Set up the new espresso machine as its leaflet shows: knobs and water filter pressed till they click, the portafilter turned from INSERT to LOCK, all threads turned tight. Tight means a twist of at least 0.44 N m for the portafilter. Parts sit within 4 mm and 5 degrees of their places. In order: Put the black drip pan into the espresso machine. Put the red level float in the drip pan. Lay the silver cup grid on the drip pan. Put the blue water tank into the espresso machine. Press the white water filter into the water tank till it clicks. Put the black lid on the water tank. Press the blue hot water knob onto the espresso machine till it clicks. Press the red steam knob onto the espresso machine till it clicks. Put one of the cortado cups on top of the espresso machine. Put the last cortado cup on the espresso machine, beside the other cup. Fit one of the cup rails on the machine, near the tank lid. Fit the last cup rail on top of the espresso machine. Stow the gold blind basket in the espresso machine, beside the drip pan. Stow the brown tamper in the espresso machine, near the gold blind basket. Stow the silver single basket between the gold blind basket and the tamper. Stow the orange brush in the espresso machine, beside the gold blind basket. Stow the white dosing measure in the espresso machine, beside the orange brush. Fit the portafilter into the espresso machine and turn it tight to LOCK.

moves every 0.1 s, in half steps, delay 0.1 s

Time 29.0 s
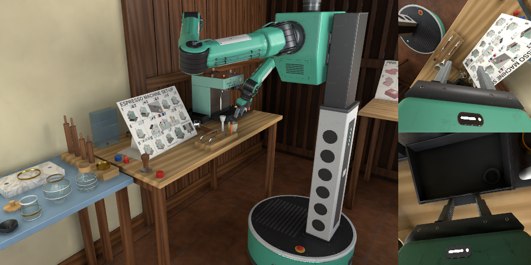C520 R555647725470593524562500578049e629551769 L489556620500600500401500514061e495530532

hold
hold
hold
hold
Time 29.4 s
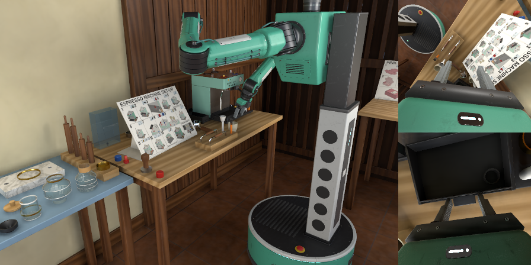C520 R555647725471593524562500578061e629551769 L489556620500600500401500514061e495530532

hold
R502496498
R506488497
R511476493
R517460490
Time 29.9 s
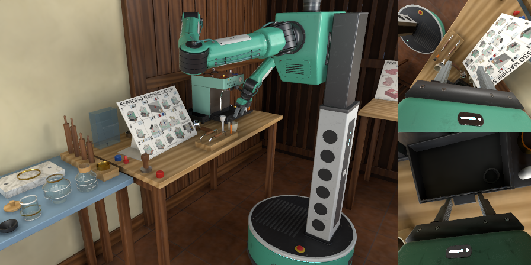C520 R556645724471593524562500578061e630550770 L489556620500600500401500514061e495530532

R520448486
R513460490
hold
hold
